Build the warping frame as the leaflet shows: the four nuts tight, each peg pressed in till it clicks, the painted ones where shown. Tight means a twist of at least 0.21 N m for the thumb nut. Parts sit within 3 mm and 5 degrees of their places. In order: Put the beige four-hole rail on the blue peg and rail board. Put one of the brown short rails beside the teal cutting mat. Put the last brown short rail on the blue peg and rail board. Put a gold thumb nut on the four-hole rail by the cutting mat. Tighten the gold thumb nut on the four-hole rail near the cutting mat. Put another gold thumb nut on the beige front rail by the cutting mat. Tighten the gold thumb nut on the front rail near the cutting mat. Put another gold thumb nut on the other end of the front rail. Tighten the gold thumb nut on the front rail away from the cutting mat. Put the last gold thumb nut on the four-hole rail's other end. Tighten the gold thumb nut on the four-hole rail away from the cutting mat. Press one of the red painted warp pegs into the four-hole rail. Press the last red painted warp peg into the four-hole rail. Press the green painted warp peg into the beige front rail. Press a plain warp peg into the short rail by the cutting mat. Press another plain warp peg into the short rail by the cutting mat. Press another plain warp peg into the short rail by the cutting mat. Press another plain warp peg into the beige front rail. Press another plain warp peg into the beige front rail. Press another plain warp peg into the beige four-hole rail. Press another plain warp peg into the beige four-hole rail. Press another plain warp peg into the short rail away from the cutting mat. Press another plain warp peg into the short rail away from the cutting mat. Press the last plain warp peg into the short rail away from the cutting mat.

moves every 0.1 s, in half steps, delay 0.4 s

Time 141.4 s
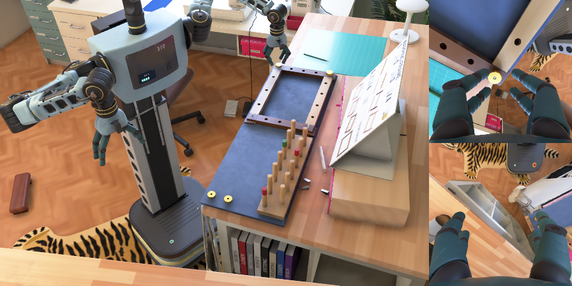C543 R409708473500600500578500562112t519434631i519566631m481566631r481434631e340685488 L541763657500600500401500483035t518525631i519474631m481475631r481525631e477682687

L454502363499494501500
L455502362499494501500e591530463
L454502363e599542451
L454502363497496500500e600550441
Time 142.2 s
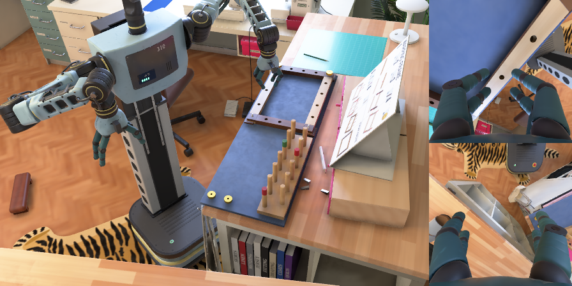C543 R409708473500600500578500562112t519434631i519566631m481566631r481434631e340685488 L528762616500600501402500479035t518525631i519474631m481475631r481525631e498686679

L445502366497494500500
L442502368m500499500
L441502370497494500500e551550354
L438500370e537542345
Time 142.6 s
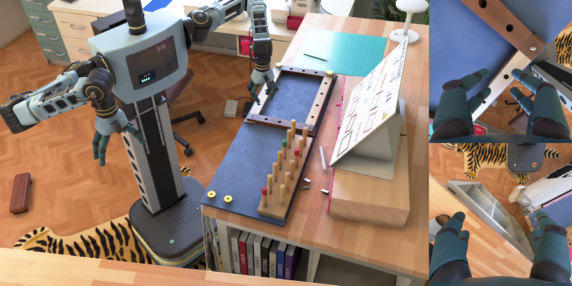C543 R409708473500600500578500562112t519434631i519566631m481566631r481434631e340685488 L520762591500600501403500476035t518525631i519474631m481475631r481525631e516696665

L437500371499496499500
L434500371499496499500
L431502374499494499500
L429502375497494500500
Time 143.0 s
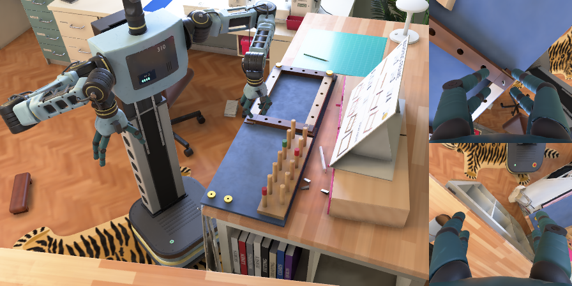C543 R409708473500600500578500562112t519434631i519566631m481566631r481434631e340685488 L512763569500600500404500473035t518525631i519474631m481475631r481525631e527707644

L429502375
L429500375497496500500
L429502378497496500500
L429502378497494500500
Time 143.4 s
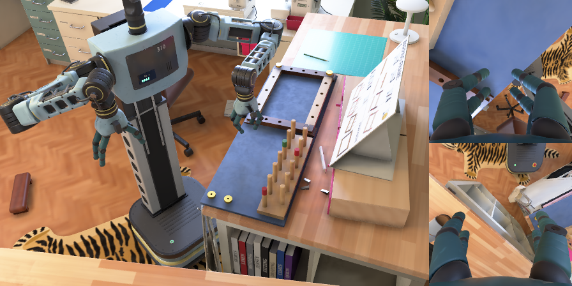C543 R409708473500600500578500562112t519434631i519566631m481566631r481434631e340685488 L502763548500600501405501470035t518525631i519474631m481474631r481525631e530713618

L429502378
L431502376497496500500
L431504376497496500500
L432508378497496500500
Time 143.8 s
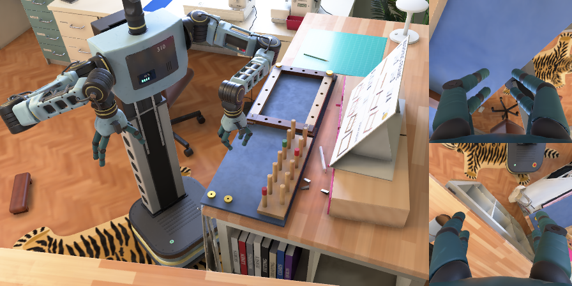C543 R409708473500600500578500562112t519434631i519566631m481566631r481434631e340685488 L491762527500600501405500467035t518525631i519474631m481474631r481525631e524716595

L437514387497496500500
L445520398496496498500
L457526423496496498500
L473530449
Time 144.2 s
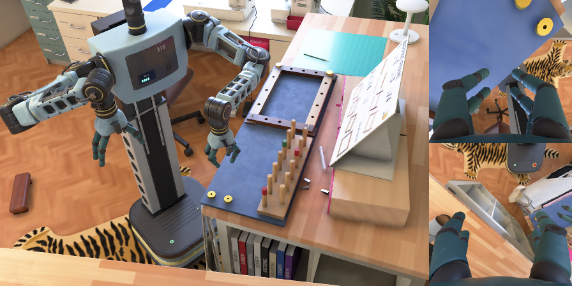C543 R409708473500600500578500562112t519434631i519566631m481566631r481434631e340685488 L481763510500600501406500465035t518525631i519474631m481474631r481525631e512715576

L487524471
L498516489
hold
hold
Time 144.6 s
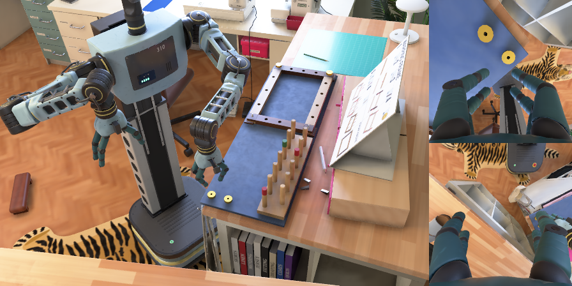C543 R409708473500600500578500562112t519434631i519566631m481566631r481434631e340685488 L469765490500600502407501463035t518525631i519474631m481474631r481525631e494712562

hold
hold
hold
hold
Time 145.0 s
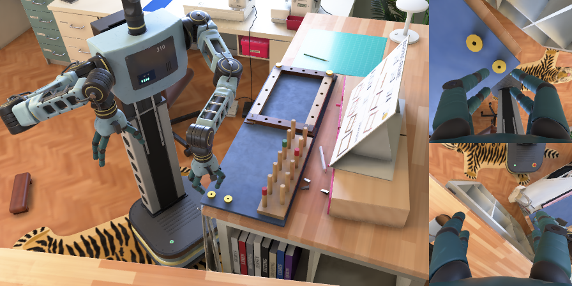C543 R409708473500600500578500562112t519434631i519566631m481566631r481434631e340685488 L467768486500600501407501462035t518525631i519474631m481474631r481525631e489713559

hold
L504500504
hold
hold
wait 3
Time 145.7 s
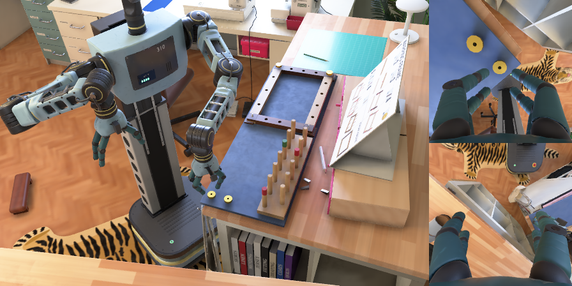C543 R409708473500600500578500562112t519434631i519566631m481566631r481434631e340685488 L468768486500600500407500462035t518525631i519474631m481474631r481525631e489713559

hold
L500518506
L500534506499500501500
L500544506
L500542506t500494500i500505500m500505500r500494500
L501530504t500488500i500511500m500511500r500488500
L500518503t500488500i500511500m500511500r500488500
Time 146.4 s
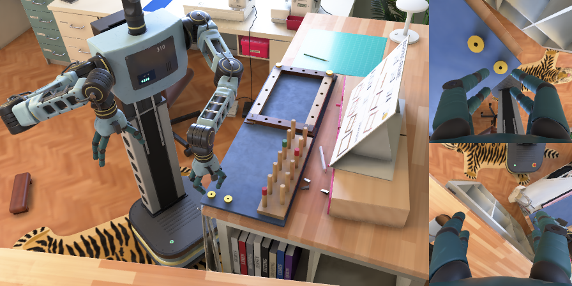C543 R409708473500600500578500562112t519434631i519566631m481566631r481434631e340685488 L468768486500600500407500462035t518525631i519474631m481474631r481525631e490713560

Lt500500499i500503500m500502500r500498500
Lt500498498i500506497m500502498r500497498
L501500504t500494497i500513495m500507496r500493496
L501490504500498500500t500491497i500515494m500511495r500488495
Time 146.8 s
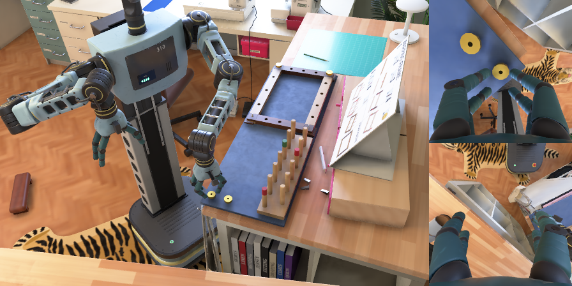C543 R409708473500600500578500562112t519434631i519566631m481566631r481434631e340685488 L468775486500600500407500462026t518520631i519478631m481478631r481521631e489716560

L505472512500488500500t500491497r500491496
L510458523500474500500t500489497i500516495m500507498r500493498
L520456536500444500500r500496499
L529462552500416500500
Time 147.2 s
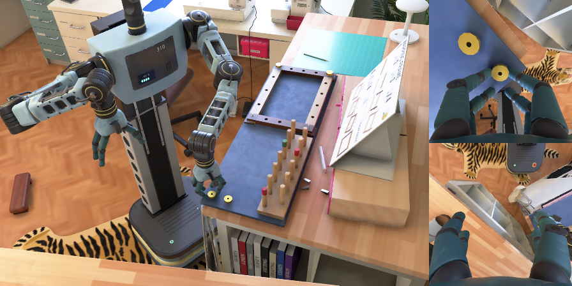C543 R409708473500600500578500562112t519434631i519566631m481566631r481434631e340685488 L468776486500600500407500462023t518519630i519480631m481485629r481514630e489716560

L538470565500396500500
L547478581501388501500
L555484596501384501500e582518572
L561490609501384501500e581526586
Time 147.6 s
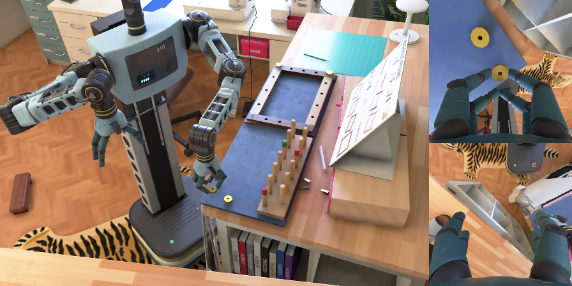C543 R409708473500600500578500562112t519434631i519566631m481566631r481434631e340685488 L469770489500600500413500450022t518518631i519480631m481492627r481506627e494715562

L563496611503386500500e574522590
L561500609503386500500e565516589
L558502602503386500500e555514588
L555502599503384500500i500517494e547514587
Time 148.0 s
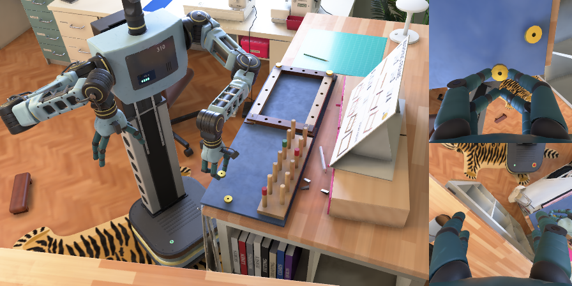C543 R409708473500600500578500562112t519434631i519566631m481566631r481434631e340685488 L476766500500600499455499411022t518518631i519480631m481492627r481506627e506717571

L554502597503384500500
L555502599503382500500
L556502597503382500500
L555502596501382501500
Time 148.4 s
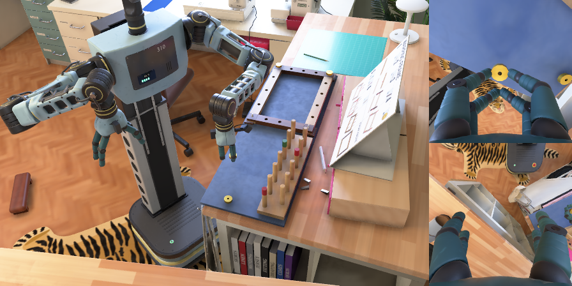C543 R409708473500600500578500562112t519434631i519566631m481566631r481434631e340685488 L484765515500600499509499400022t518518631i519480631m481492627r481506627e518721587

L555502596501382501500
L555504596503382500500
L554504597503380500500
L554502597503380500500
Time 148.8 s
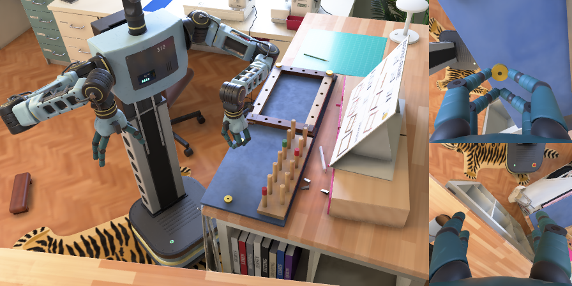C543 R409708473500600500578500562112t519434631i519566631m481566631r481434631e340685488 L494765532500600499573499432022t518518631i519480631m481492627r481506627e524724602

L555502596501382501500
L554502595501382501500
L552502593501386501500
L548502589503392500500
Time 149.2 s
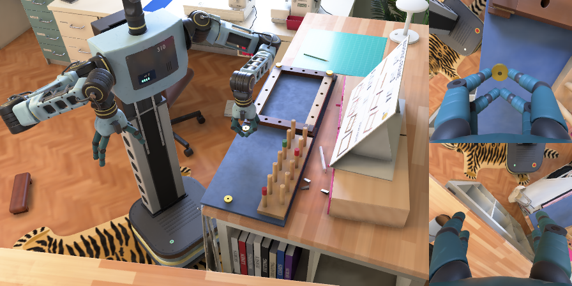C543 R409708473500600500578500562112t519434631i519566631m481566631r481434631e340685488 L503765547500600499599500490022t518518631i519480631m481492627r481506627e527723619

L539502573503412500500
L530502554501434499500
L518502532501460499500
hold
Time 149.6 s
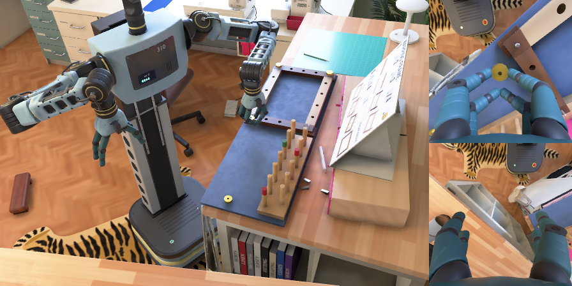C543 R409708473500600500578500562112t519434631i519566631m481566631r481434631e340685488 L510765561500600499589500546022t518518631i519480631m481492627r481506627e527718637

hold
hold
hold
hold
